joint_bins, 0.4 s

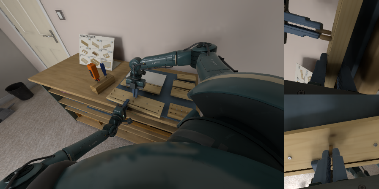R joints 85 58 -102 93 -83 73 92, 456 -299 85, -9 16 -98, -86 -51 0, 6. L joints 52 -5 -107 56 -91 -32 66, 472 -244 44, 49 -87 0, 0 0 -100, 18. Torso joints 468. Base. Head -40 46. Camera 91 -51 547, 53 -45 -72, -64 -77 0

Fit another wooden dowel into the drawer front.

124 126 127 125 126 124 127 0 128 128 128 127 128 128 129 0 128 128 128 128 128 128
